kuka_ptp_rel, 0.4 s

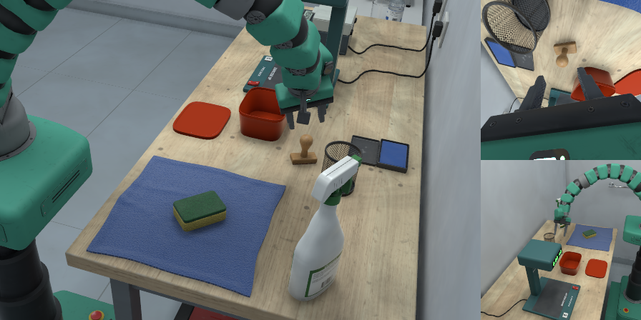R joints 63 15 11 18 12 17 -113, 313 -604 143, 44 -8 -90, -38 89 -27, 56. Torso joints 404. Camera -662 -714 747, 77 20 -60, 29 -95 6

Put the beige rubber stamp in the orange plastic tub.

PTP_REL {A1 -0.62, A2 0.36, A3 0.21, A4 -0.07, A5 0.19, A6 -0.29, A7 -0.27}
